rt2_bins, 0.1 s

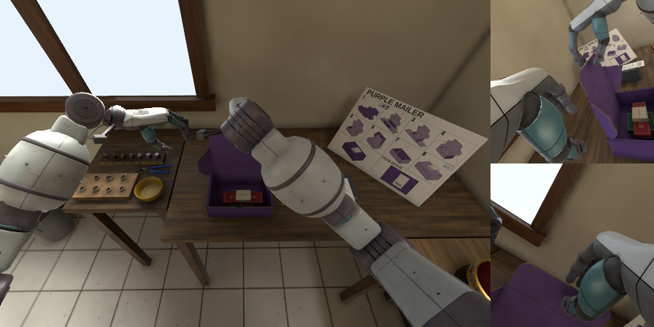R 659 16 288, 36 0 -93, 93 0 36, 25, tips 22 35 153, 29 80 155, 6 81 154. L 652 225 242, 7 -39 -92, -49 79 -37, 50, tips 21 -23 153, 30 -93 155, 6 -93 154. Base. Head 0 49. Camera 131 0 727, 66 0 -75, 0 -100 0

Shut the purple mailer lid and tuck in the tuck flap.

0 128 128 126 128 125 128 217 128 128 128 128 127 128 128 127 128 128 128 128 128 128 128 148 128 128 128 128 128 128 128 128 128 128 128 128 128 128
